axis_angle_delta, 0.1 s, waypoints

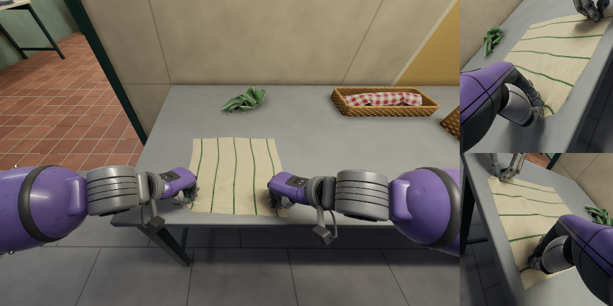R 387 -123 15, 2 2 -100, 76 65 3, 0, tips 15 45 124, 21 52 126, 4 47 125, -13 47 122. L 402 114 15, 2 -1 -100, -82 57 -2, 0, tips 16 -44 122, 22 -56 125, 4 -55 124, -12 -53 122. Base. Head 0 49. Camera 179 0 461, 66 0 -75, 0 -100 0

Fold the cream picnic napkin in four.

right position: 0.0 0.0 -0.1; rotation: 0.17 0.02 -0.99 0.8; thumb: 0.2 1.7 -0.7; index: -0.1 -1.2 -0.5; middle: 0.0 -0.6 -0.3; ring: 0.0 0.0 0.0
left position: 0.0 0.0 0.0; thumb: 0.1 -1.1 -0.4; index: -0.1 1.0 -0.4; middle: 0.0 0.3 -0.1; ring: 0.0 0.2 0.0
base: 0.0 -0.1 0.0
head: 0.7 -0.4
